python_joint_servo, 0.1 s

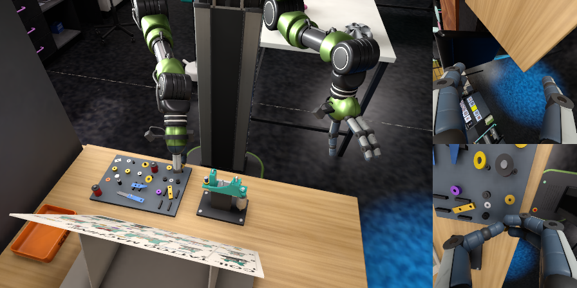R joints -29 -7 90 -17 -42 -156, 452 -42 887, 7 1 -100, -97 -23 -7, 2, tips 0 -10 129, 12 7 130, -12 11 131. L joints 29 -16 118 0 -97 0, 413 403 1009, 61 33 -72, -63 -34 -69, 126, tips 0 75 145, 12 -74 147, -12 -74 147. Torso joints 816. Base. Camera 952 165 1533, -68 -13 -72, -20 98 1
right.servo_j([-0.507, -0.120, 1.579, -0.291, -0.732, -2.724])
right.gripper.move(0.002)
right.move_thumb(0.000, -0.010, 0.129)
right.move_index(0.012, 0.007, 0.130)
right.move_middle(-0.012, 0.011, 0.131)
left.servo_j([0.501, -0.284, 2.056, -0.002, -1.701, -0.003])
left.gripper.move(0.126)
left.move_thumb(0.000, 0.075, 0.145)
left.move_index(0.012, -0.074, 0.147)
left.move_middle(-0.012, -0.074, 0.147)
torso.move(0.816)
base.move(0.000, 0.000, 0.000)

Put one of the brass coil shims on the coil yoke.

right.servo_j([-0.593, -0.053, 1.659, -0.446, -0.969, -2.485])
right.gripper.move(0.000)
right.move_thumb(0.000, -0.007, 0.127)
right.move_middle(-0.012, 0.008, 0.130)
left.servo_j([0.502, -0.283, 2.054, -0.002, -1.701, -0.003])
